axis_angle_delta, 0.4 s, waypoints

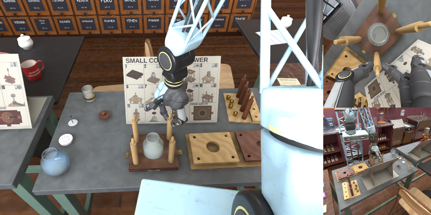R 510 200 153, 2 2 -100, 65 76 3, 15, tips 0 -20 175, 30 103 174, 0 18 178, -30 95 176. Camera -33 167 765, 70 9 -71, 13 -99 1

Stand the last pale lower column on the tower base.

position: 0.0 -0.1 -0.6; rotation: -0.25 -0.11 -0.96 0.1; gripper: 0.0; thumb: 0.0 2.1 -1.0; index: 0.0 0.6 -0.4; middle: 0.0 -3.5 -1.8; ring: 0.0 0.0 0.0
